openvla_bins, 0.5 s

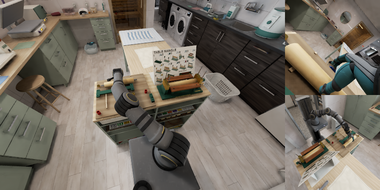R -214 -145 875, -4 48 88, -25 -86 45, 67, tips 12 -1 104, 17 79 105, 4 79 105. Base. Head -13 52. Camera 685, 0 -62 -79

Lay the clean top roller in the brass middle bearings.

129 146 152 128 129 129 176 128 133 128 128 124 128 127 124 128 128 128 128 128 128
